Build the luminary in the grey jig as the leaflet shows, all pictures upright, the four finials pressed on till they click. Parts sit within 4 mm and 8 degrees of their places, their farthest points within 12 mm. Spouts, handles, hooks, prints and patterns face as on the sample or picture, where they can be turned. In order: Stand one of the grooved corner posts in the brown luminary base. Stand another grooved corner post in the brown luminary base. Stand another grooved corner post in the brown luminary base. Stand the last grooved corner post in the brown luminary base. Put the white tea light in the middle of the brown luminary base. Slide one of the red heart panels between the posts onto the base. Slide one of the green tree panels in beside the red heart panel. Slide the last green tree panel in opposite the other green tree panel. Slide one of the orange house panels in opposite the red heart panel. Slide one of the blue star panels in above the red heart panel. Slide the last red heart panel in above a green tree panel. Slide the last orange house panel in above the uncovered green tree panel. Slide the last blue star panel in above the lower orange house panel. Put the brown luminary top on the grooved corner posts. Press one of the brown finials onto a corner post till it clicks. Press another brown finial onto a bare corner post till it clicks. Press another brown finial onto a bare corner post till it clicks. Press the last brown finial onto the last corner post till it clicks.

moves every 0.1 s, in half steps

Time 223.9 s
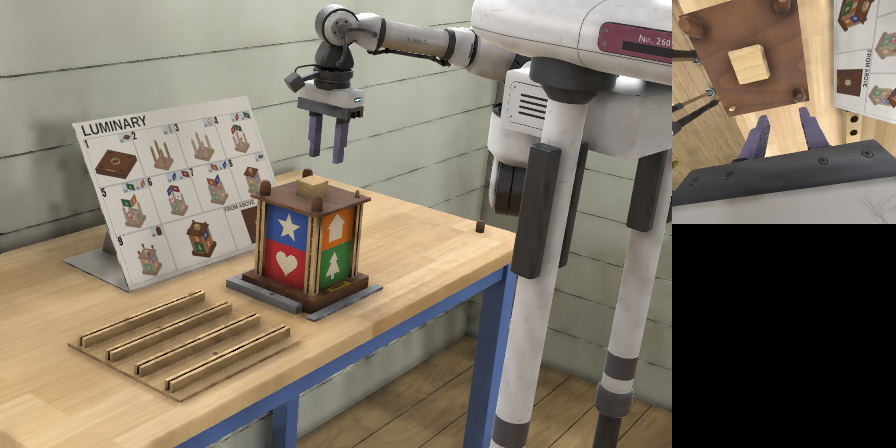C519 R506614656499600500420499560042e592568669

R577540566
R579538568500500497500
R579538568
R577538566
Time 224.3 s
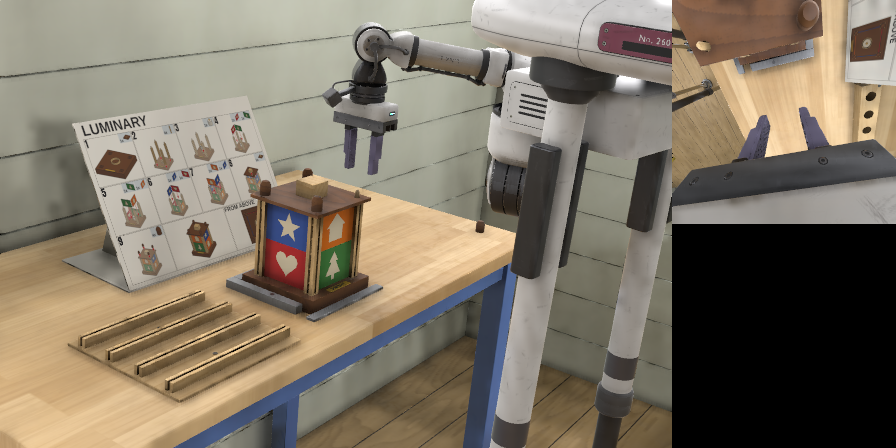C519 R522622670500600499420500560042e610576666

R577538566
R577540566
R579538568
R579538568
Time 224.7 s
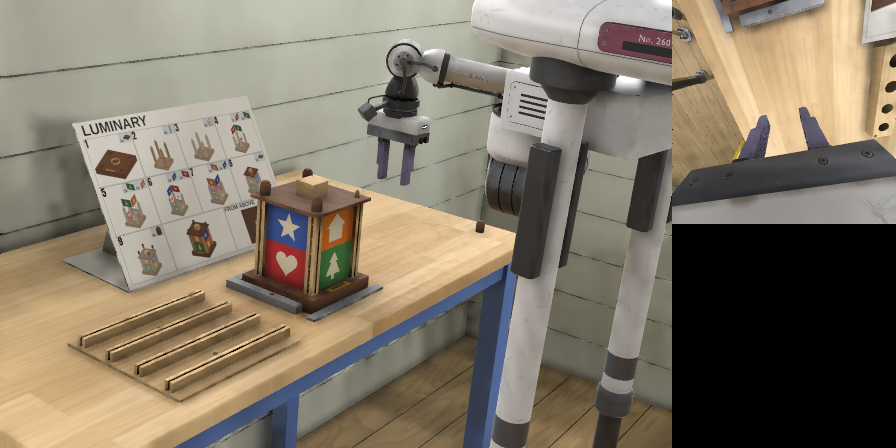C519 R539630684500600499420500560042e624583661

R577538566
R577538566
R577538566
R577538566
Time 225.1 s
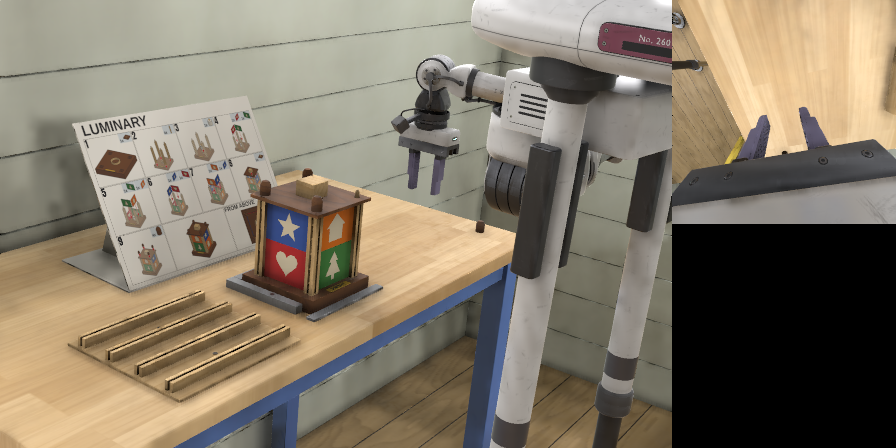C519 R555639698500600499420500560042e633589655

R577538566
R577538566
R577538566
R577538566
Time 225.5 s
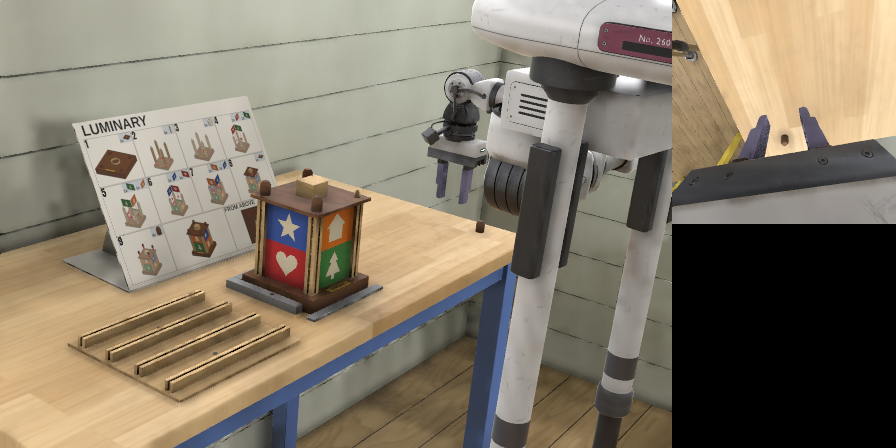C519 R572647712500600499420500560042e638593652

R577538566
R574536564
R569534558
R549524544
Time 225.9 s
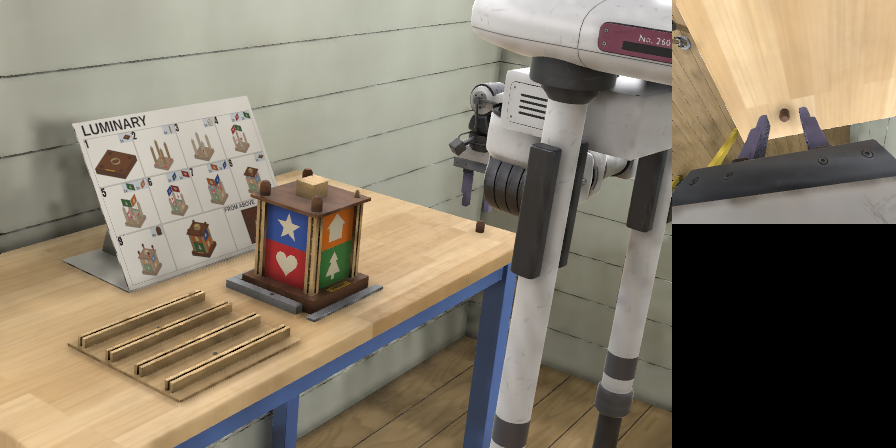C519 R587654725500600499420500560042e639597651

R531516528
R513506512
R504502504
hold
hold
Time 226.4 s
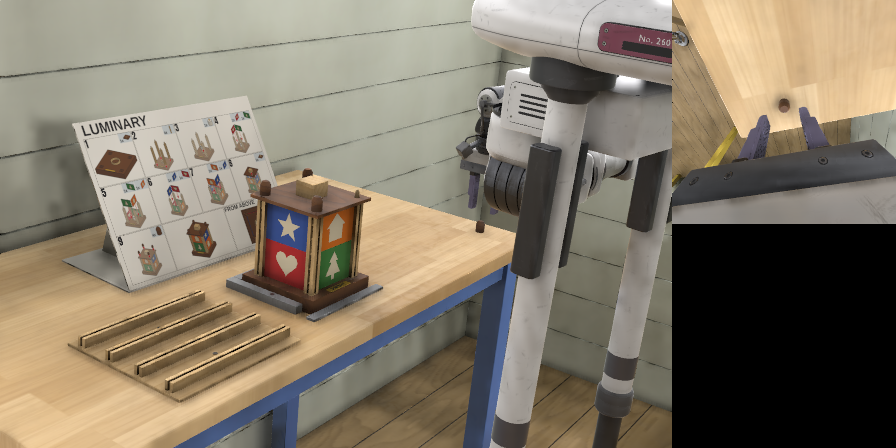C519 R590656728500600499420500560042e638598652

R499508499501500501500
R499520499
R500536500
R500546500
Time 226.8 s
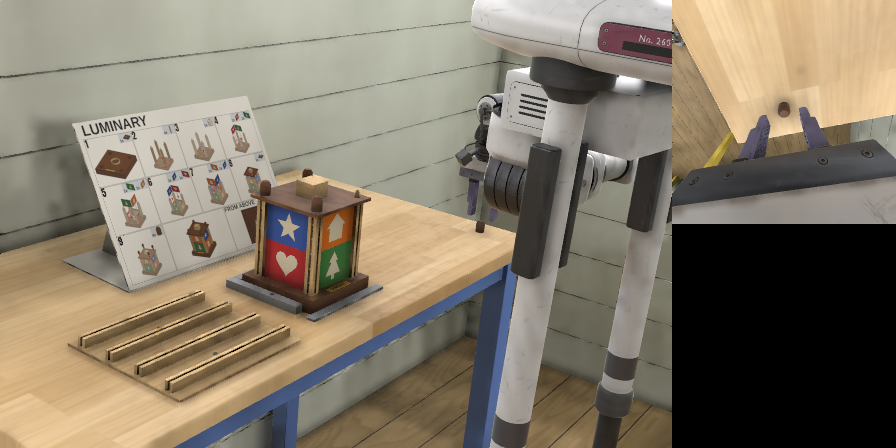C519 R590661727499600500420500560042e638600651

R499542499
R500528500
R500512500
hold
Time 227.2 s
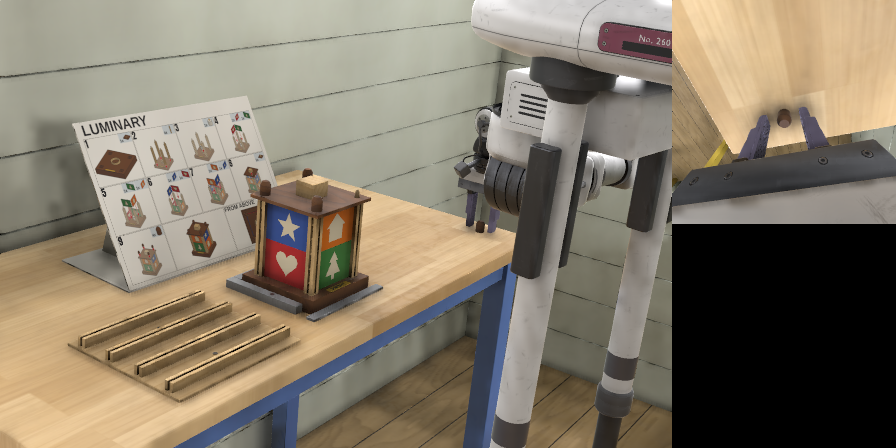C519 R590666727499600500420500560042e638603651

hold
R500500500500500500460
R500500500500500500460
R500500500500500500460
R500500500500500500462
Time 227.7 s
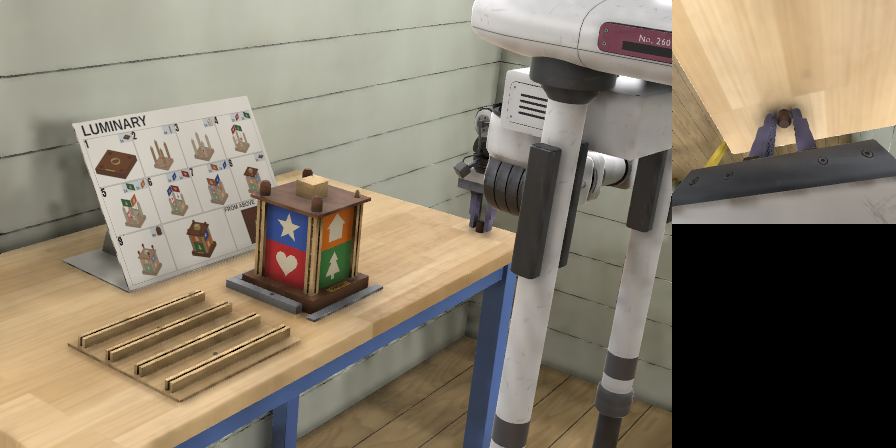C519 R590666727499600500420500560019e638603651

hold
hold
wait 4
R500486500
R499470499
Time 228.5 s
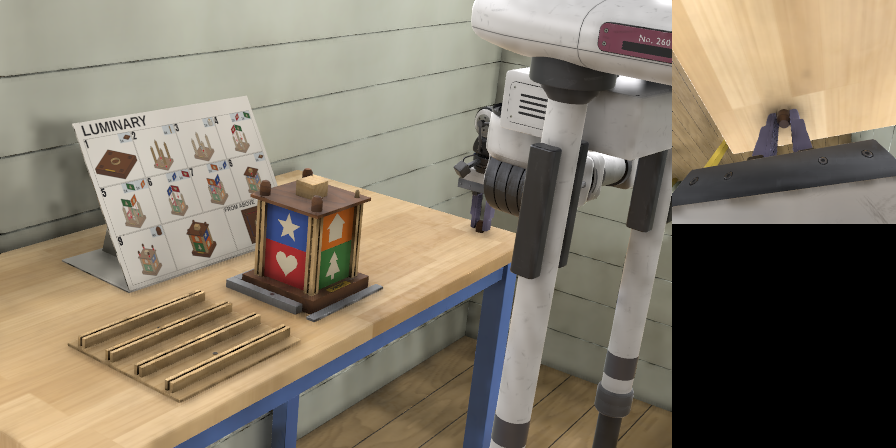C519 R590665727499600500420500560018e638602651

R497448495e505482494
R491434486
R472440465
R453456442500500500500
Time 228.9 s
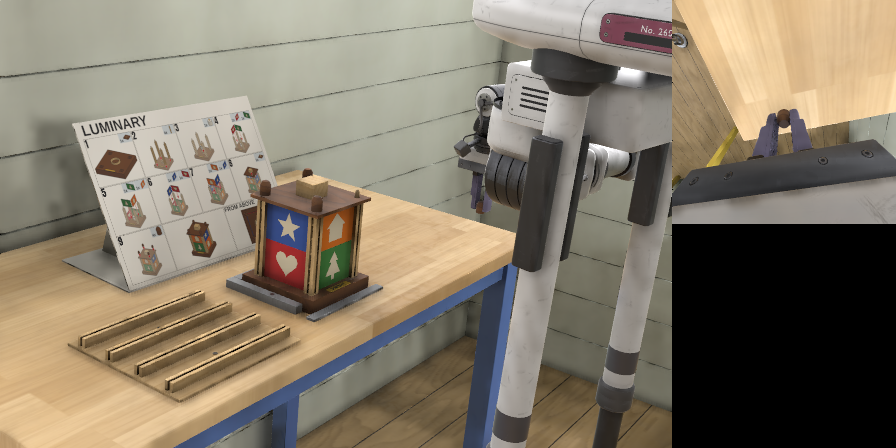C519 R587654724499600500420499560018e640597650

R441462428
R437464420
R436466419
R436466419
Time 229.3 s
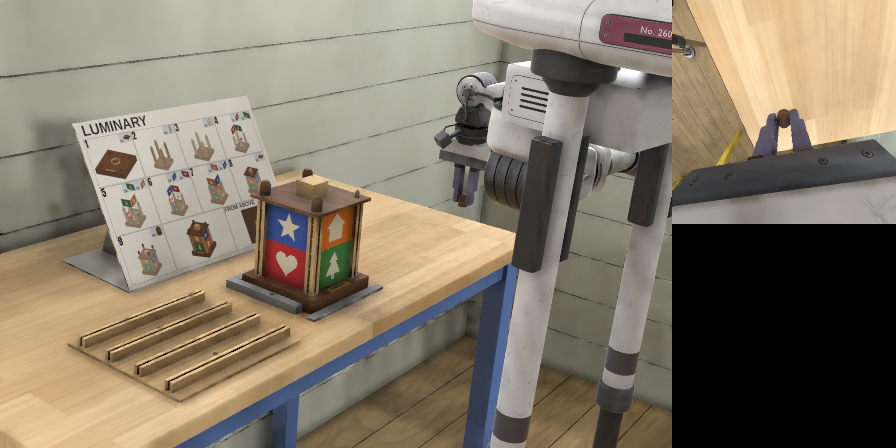C519 R574646708500600501420499560018e642593648

R433466419
R433466419
R436464419
R434466417
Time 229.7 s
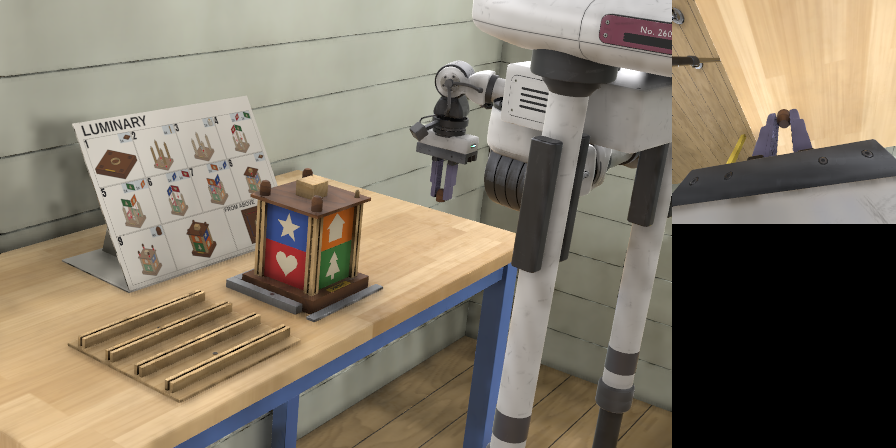C519 R562639693499600501420499560018e640589649

R434466417
R435466420
R435466420
R435466420
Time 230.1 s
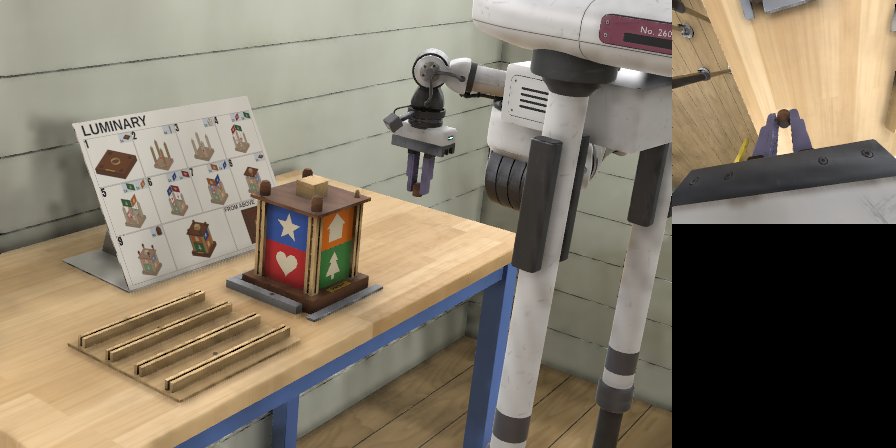C519 R546631674500600501420499560018e634584654

R436464419
R436464419
R436466419
R435466420
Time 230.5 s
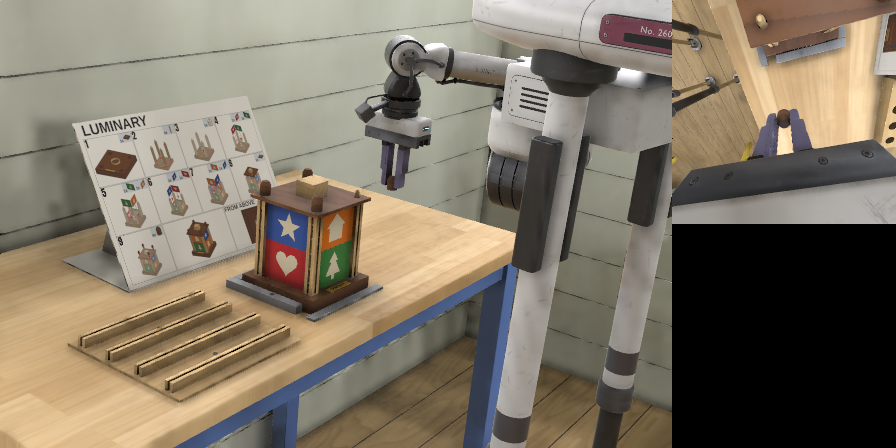C519 R534624659499600501420499560018e623576661

R438468423
R445470429
R459478447
R473486468
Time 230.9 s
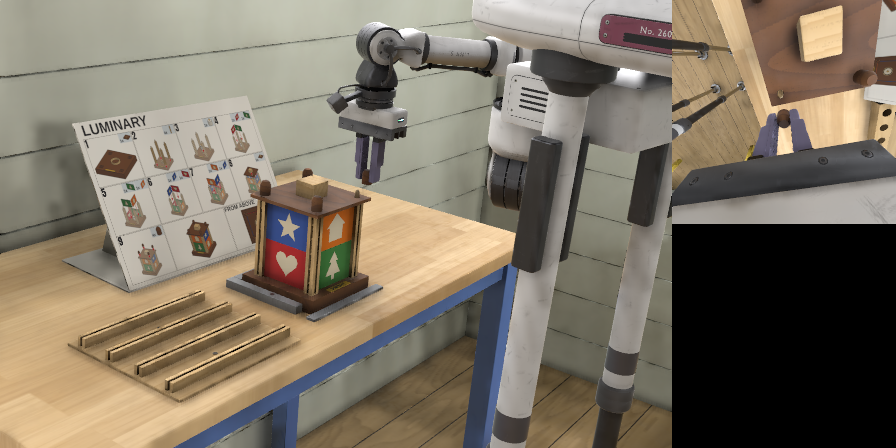C519 R521617642499600501420499560018e608568665

R486494485
hold
hold
hold
hold
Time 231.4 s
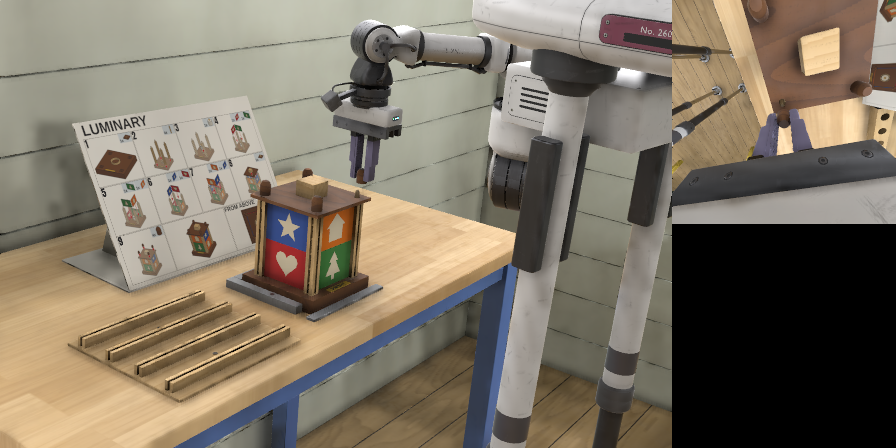C519 R520617640499600500420499560018e606567666

R495504493e493508499
R491508489
R491510489
R495510493
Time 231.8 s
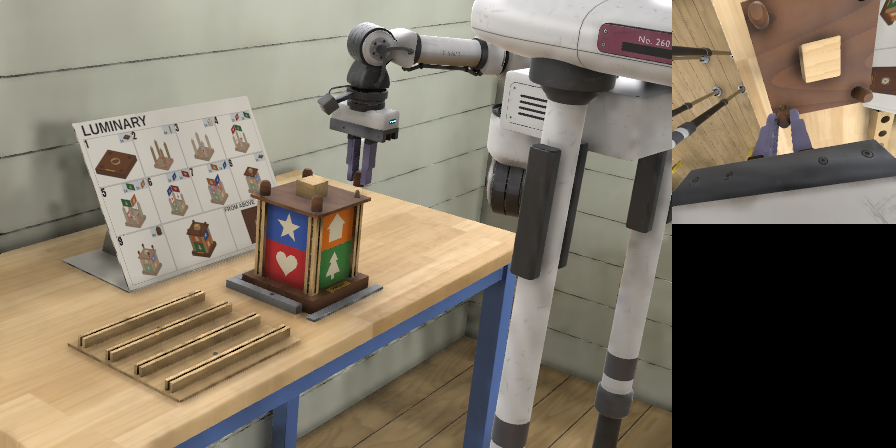C519 R518618639499600501420499560018e604568666

R500516497
R500516500
R499516501
R500514500
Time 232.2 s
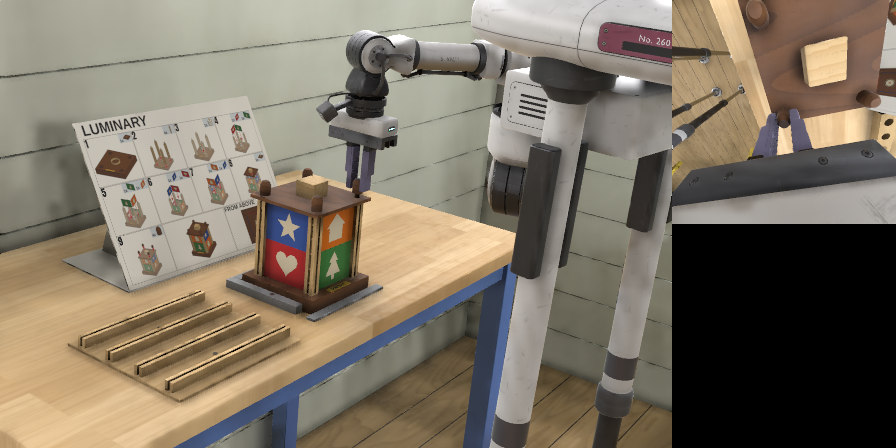C519 R518621639499600500420499560018e604570666

R500508500
R500504500
hold
hold
R500500500500500500510
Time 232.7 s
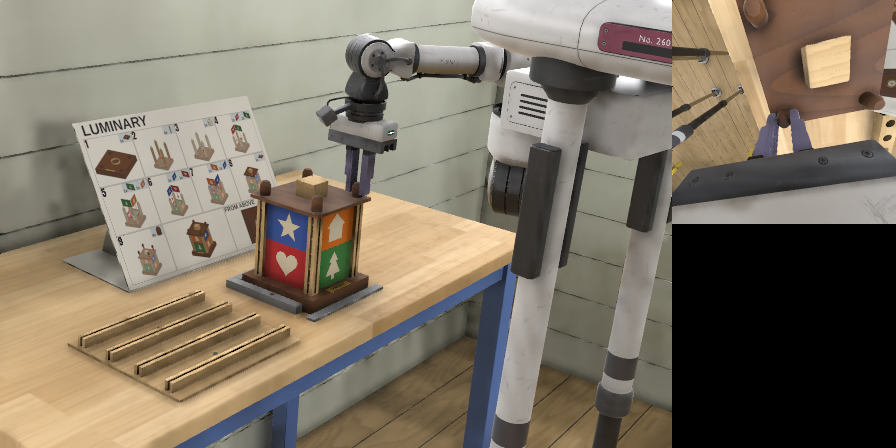C519 R518622638499600500420499560018e604570666

hold
hold
hold
R500498500
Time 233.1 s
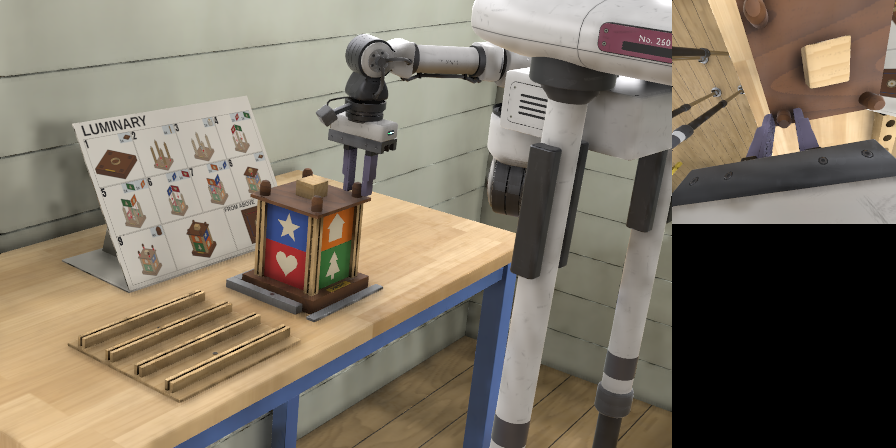C519 R518622638499600500420499560028e604570666

R500490500
R500480500
R500474500
R500476500
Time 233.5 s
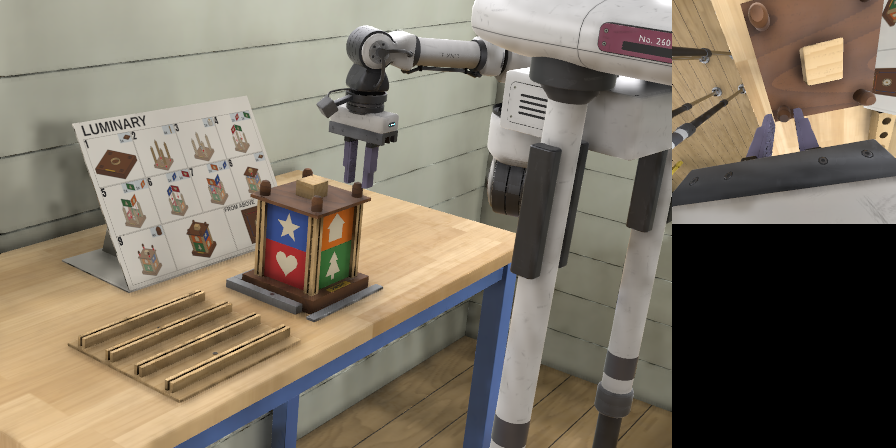C519 R518618638499600501420499560028e604569666

R501486501
hold
R500500500
R500500500500500500473
hold
R500500500
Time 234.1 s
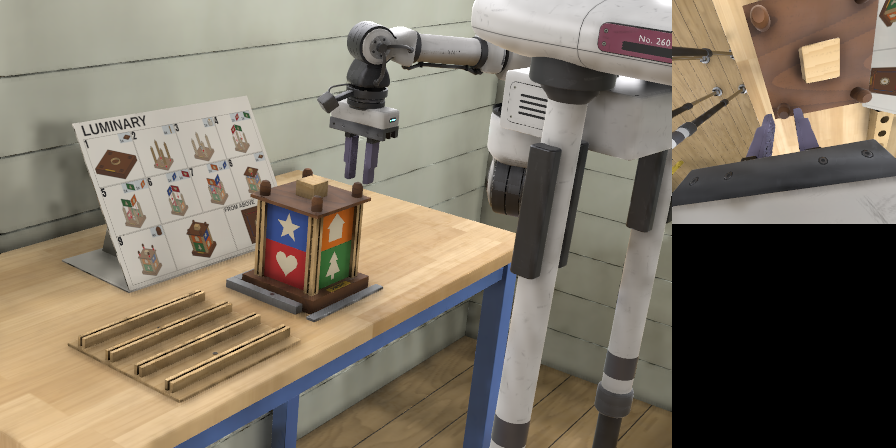C519 R518617639499600500420499560028e604568666

hold
hold
hold
R500502500
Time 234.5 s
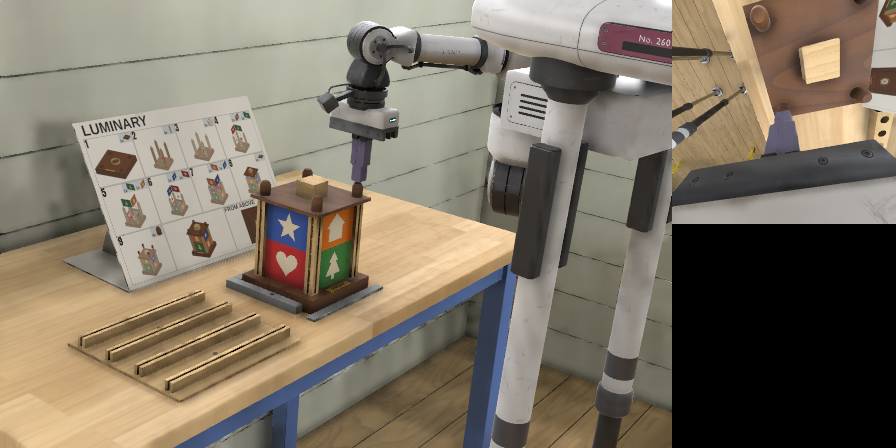C519 R518617639499600500420499560000e604568666

R500510500
R500518500
R500524500
R500530500
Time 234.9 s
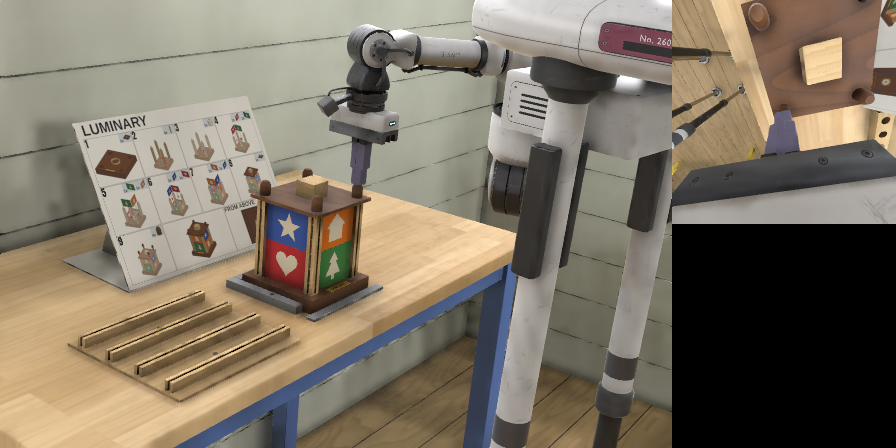C519 R518618639499600501420499560000e604569666

R500532500
R499530501
R499522501
R500514503
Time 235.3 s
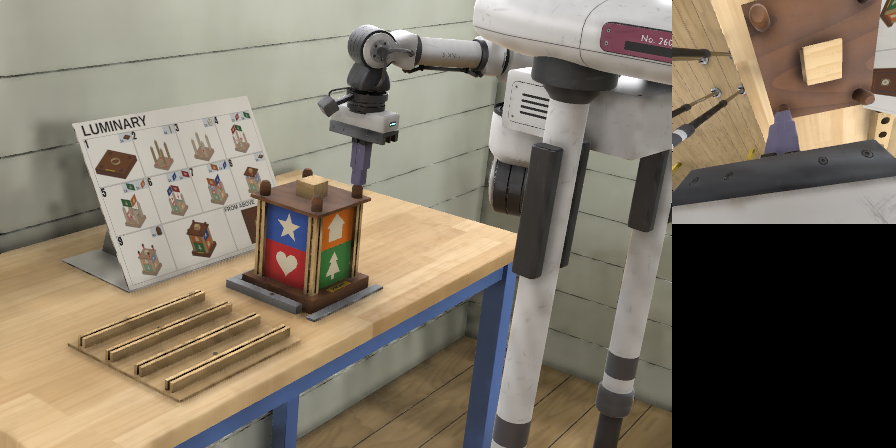C519 R518618638498600501420498560000e604569666

R500504503
R500498500500500497528
R500496500
hold
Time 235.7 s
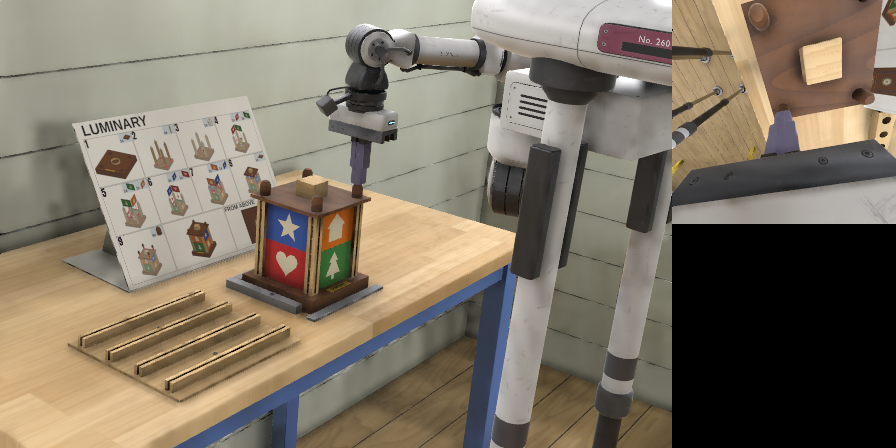C519 R518618639500600500420500560000e604568666

hold
hold
hold
hold
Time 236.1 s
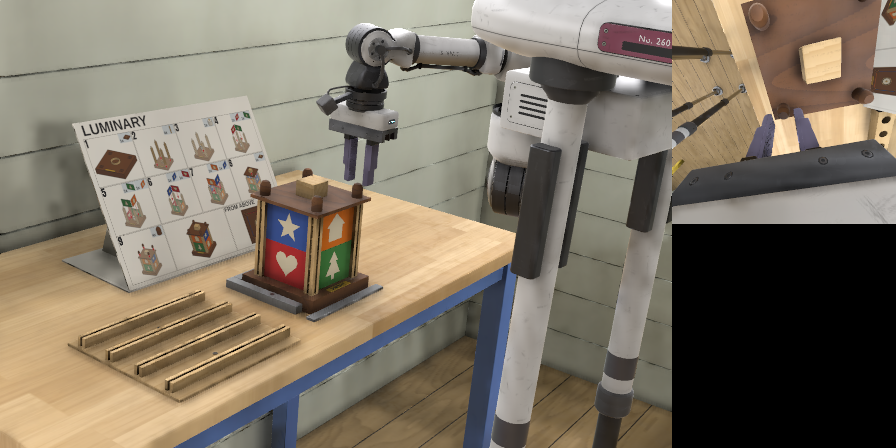C519 R518618639500600500420500560028e604568666

hold
R500502500
R500512500
R500524500
R500526500
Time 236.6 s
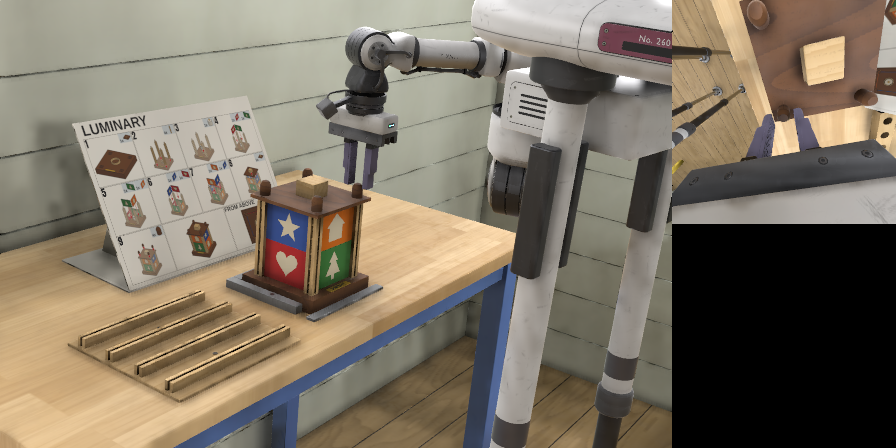C519 R518619639500600501420500560028e604569666

R500520500
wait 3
R500500500500500500472
hold
hold
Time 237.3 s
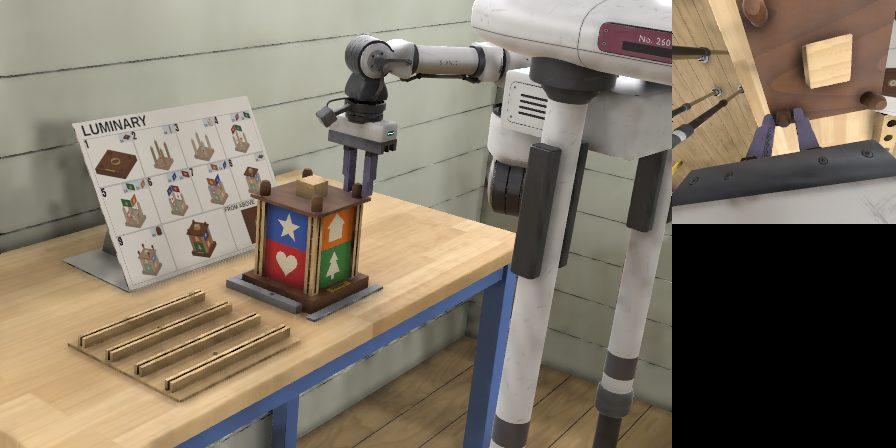C519 R518623639500600500420500560028e604570667

hold
hold
hold
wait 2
R500496500500500500509
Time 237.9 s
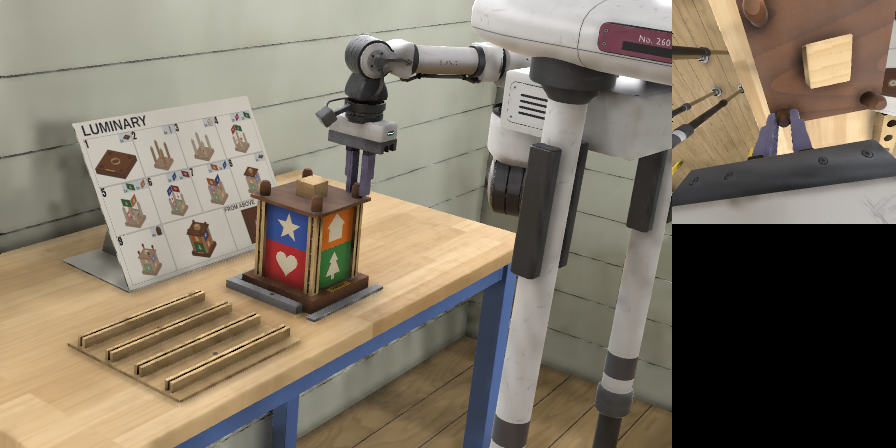C519 R518623639500600500420500560018e604570667

R500492500
R500492500
hold
R500496500500500500509
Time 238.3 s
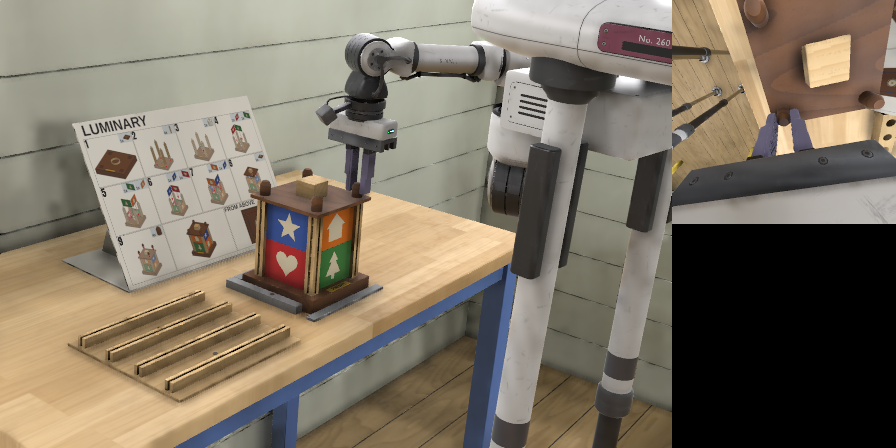C519 R518622639500600500420500560019e604570666

hold
hold
hold
R500498500501500501511
hold
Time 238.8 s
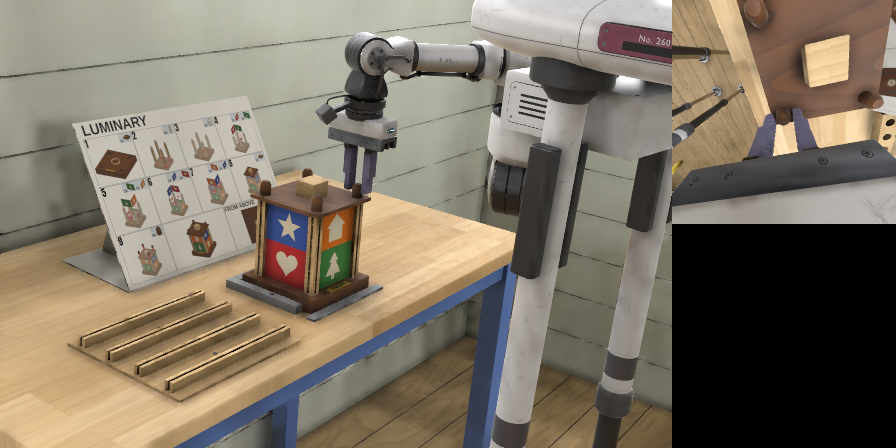C519 R518621639500600501420499560030e604570666

hold
hold
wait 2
R500488500
R501472499499500499530
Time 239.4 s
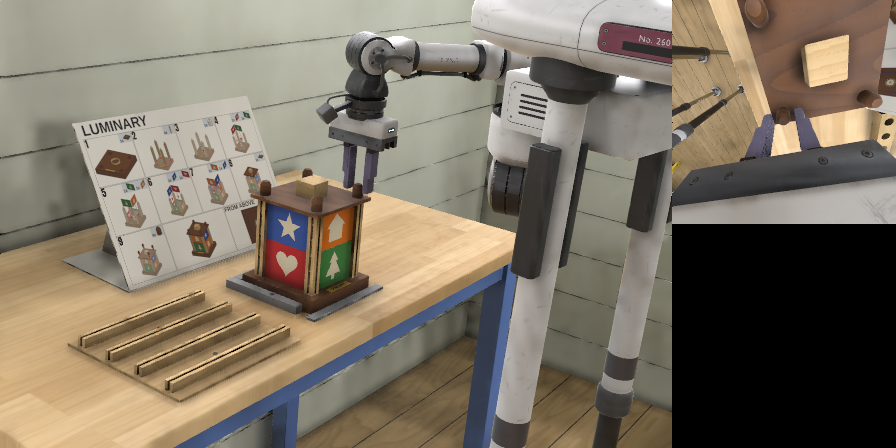C519 R518621639500600501420499560030e604569666

R507450495
R516434488
R533434475
R545446465
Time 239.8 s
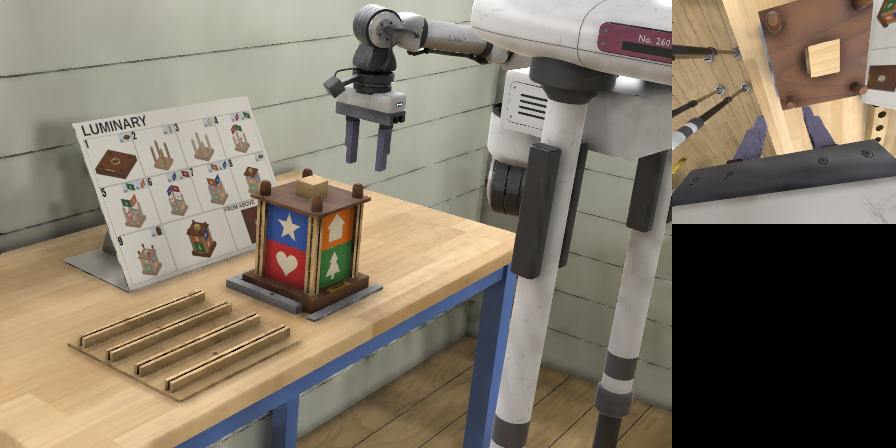C519 R520610637500600501420500560051e606564664

R541466469500500500500
R529480480
R514492491
hold
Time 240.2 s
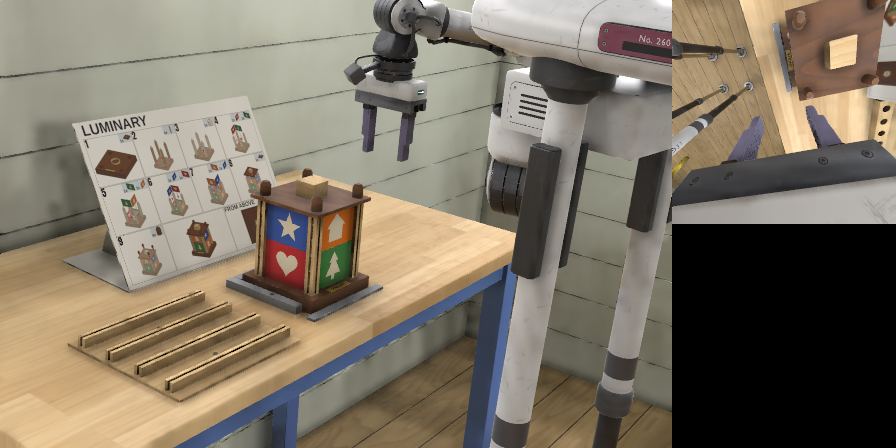C519 R528603631499600501420499560060e611563661

R500500500
hold
hold
hold
